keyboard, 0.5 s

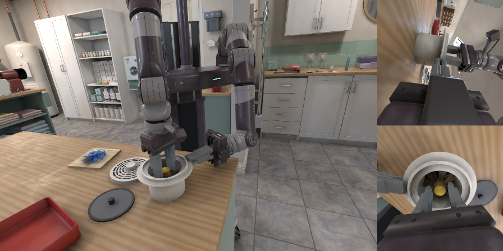R -89 306 453, 0 100 0, -62 0 -78, 39. L -15 302 493, -87 2 -49, -2 -100 -1, 4. Base. Camera 374, -3 36 93, 100 7 0

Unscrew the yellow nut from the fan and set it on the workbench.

R> q9 x39 L> x3
